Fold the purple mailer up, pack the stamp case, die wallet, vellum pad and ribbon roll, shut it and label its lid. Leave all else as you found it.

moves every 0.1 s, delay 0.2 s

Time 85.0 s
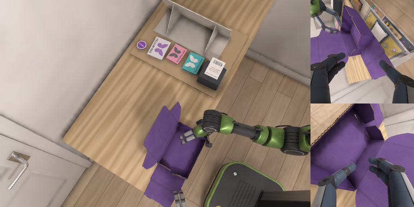C570 R540807313442578475428437470030t500476645i512523647m488523647e645758302 L530807245487556582509583445079t500549646i512452647m488452647e621761200

R484542502504484493500 L514560472507493502500
R491535501503490496500 L514559474508492502500
R498529500502495498500 L511557481509490502500
R500523499 L507555489510488503500
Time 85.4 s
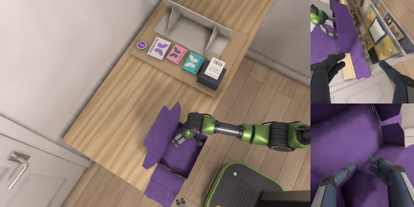C570 R533823314456584468431446451030t500476645i512523647m488523647e630753305 L534827236480548585511588453079t500549646i512452647m488452647e627761201

R502515500 L502553498511486504500
R501512499t500494503 L497549504511484504500
Rt500490504 L490535512512480500500
Rt500487505 L484519519512478496500
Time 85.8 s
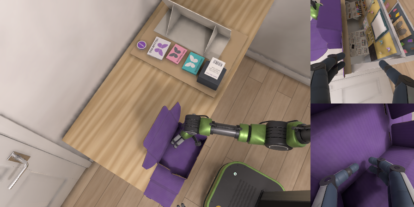C570 R533829315458585469432447449021t500484642i512523647m488523647e626750305 L536845233466535587513594467079t500549646i512452647m488452647e624761202

Rt500485506 L481508524513476494500
Rt500483506 L481500524513477493500
Rt500481506 L484486517509483494500
Rt500479506 L488469510504491494500
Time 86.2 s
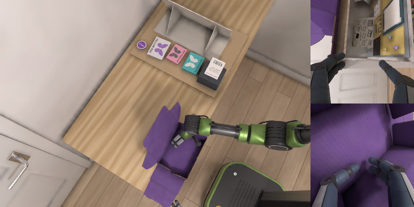C570 R533829315458585469432448448021t500485642i512523647m488523647e625750306 L530852239445524580522597486079t500549646i512452647m488452647e619762201

Rt500478506 L493458507499498494500
Rt500476507 L496453508497501493500
Rt500475506 L497453512496503491500
Rt500474506 L498453515496504490500i500498499
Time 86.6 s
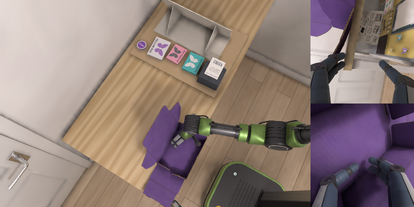C570 R532828315458585469432447448022t500484643i512523647m488523647e625750306 L527842243438525575530595493079t500549646i512453647m488452647e624761200

Rt500473505 L501456521495503489500i500497499
Rt500472505 L504459526494501489500i500496499
Rt500470505 L507462530493500489500
Rt500470505 L508464532492500491500i500497500
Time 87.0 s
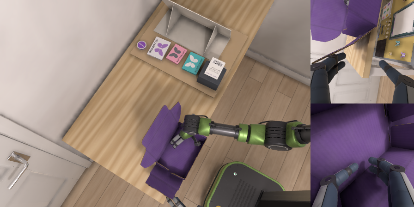C570 R532828315457585469432447448024t500482644i512523647m488523647e625750306 L527827248444536575541590487079t500549646i512453646m488452647e630760199

Rt500469505 L509471534487502497500
Rt500469504 L509479535482506504500
Rt500468504 L508485536479508508500
Rt500467503 L506488536479509508500
